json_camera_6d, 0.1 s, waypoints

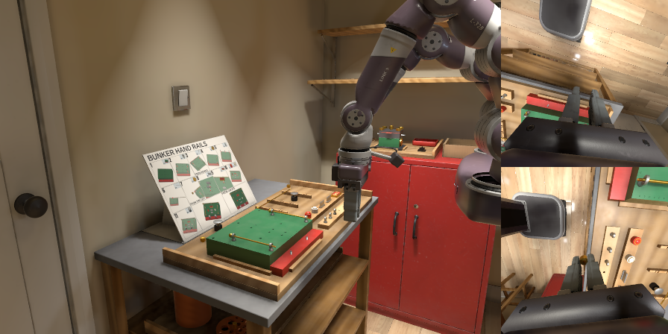R 319 76 1135, 2 97 25, -95 -6 29, 14. L 233 108 840, 3 97 24, -45 23 -86, 20. Base. Camera 494, -3 -97 -24
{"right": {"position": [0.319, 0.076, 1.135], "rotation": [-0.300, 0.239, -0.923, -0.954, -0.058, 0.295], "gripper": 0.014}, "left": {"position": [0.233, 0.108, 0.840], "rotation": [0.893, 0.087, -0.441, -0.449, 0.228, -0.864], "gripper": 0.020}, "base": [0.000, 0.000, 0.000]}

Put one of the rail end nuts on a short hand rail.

{"right": {"position": [0.315, 0.077, 1.139], "rotation": [-0.297, 0.237, -0.925, -0.955, -0.050, 0.294], "gripper": 0.000}, "left": {"position": [0.229, 0.109, 0.843], "rotation": [0.892, 0.085, -0.443, -0.450, 0.220, -0.865], "gripper": 0.021}, "base": [0.001, 0.000, 0.000]}
